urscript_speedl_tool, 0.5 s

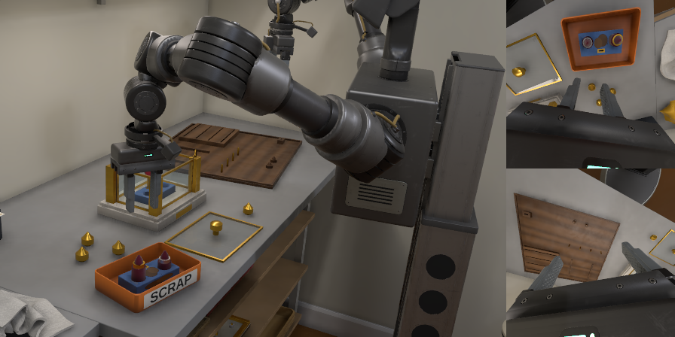R 94 341 1653, 0 100 0, 22 0 -97, 110. L -174 482 1055, 0 100 0, -85 0 -53, 38. Base. Camera 1423, 3 35 94, 100 -8 0

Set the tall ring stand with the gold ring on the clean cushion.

speedl(in_tool([0.000, 0.000, 0.000, 0.00, 0.00, 0.00]), a=5) # right
rq_move(0) # right
speedl(in_tool([0.142, 0.073, 0.037, 0.00, 0.00, -0.54]), a=5) # left
rq_move(167) # left
set_base([0.000, 0.000, 0.000])
